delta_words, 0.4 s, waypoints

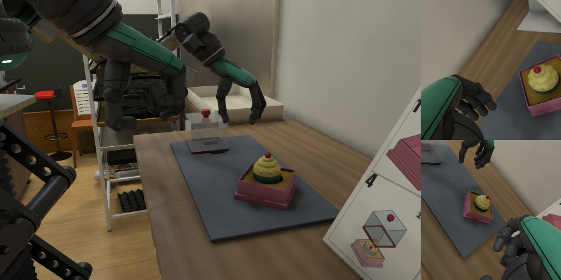R -79 125 390, 2 100 2, 77 -3 64, 20, tips 17 22 107, 17 72 107, 7 43 74, -10 40 66, -21 39 59. L 64 197 687, 1 100 0, -99 1 16, 43, tips 15 -18 124, 21 -77 125, 4 -77 125, -12 -77 122, -28 -79 109. Base. Camera 341, 0 34 94, 100 1 0

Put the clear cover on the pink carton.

R right 0t500500500m500500500r500500499l500500500 L left 66 up 31 away 136 ccw 17 open 1t500501500i500500500m500501500r500500500l500500500 B500500500
